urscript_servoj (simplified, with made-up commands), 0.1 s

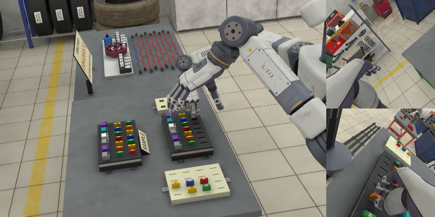R joints 76 73 -93 79 128 -77 -100, 465 -428 925, 0 2 -100, -10 100 2, 4, tips 15 37 124, 23 56 125, 6 56 125, -10 43 56, -22 41 51. L joints 129 58 -82 96 92 -100 39, 501 303 1366, 0 0 -100, -100 0 0, 96, tips 15 12 123, 21 -106 124, 4 -106 125, -13 -107 122, -28 -104 102. Torso joints 735. Base. Camera 563 1287 1922, 2 -87 -49, -100 2 -8
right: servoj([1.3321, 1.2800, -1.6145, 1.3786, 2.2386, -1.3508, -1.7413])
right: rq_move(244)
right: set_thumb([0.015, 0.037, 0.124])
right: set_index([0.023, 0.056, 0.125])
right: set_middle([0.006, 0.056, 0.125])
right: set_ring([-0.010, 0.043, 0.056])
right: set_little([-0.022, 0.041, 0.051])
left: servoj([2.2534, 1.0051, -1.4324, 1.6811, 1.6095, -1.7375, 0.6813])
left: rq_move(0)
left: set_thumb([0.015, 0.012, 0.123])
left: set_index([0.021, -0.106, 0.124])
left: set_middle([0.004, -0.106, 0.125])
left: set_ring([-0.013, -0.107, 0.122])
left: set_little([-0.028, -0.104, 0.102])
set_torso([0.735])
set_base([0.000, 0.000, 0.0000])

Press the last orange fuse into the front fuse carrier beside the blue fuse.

right: servoj([1.3311, 1.2788, -1.6144, 1.3772, 2.2374, -1.3490, -1.7421])
right: rq_move(255)
right: set_thumb([0.017, 0.051, 0.119])
right: set_index([0.022, 0.049, 0.122])
right: set_middle([0.005, 0.049, 0.121])
right: set_little([-0.021, 0.041, 0.051])
set_base([0.000, 0.000, -0.0001])
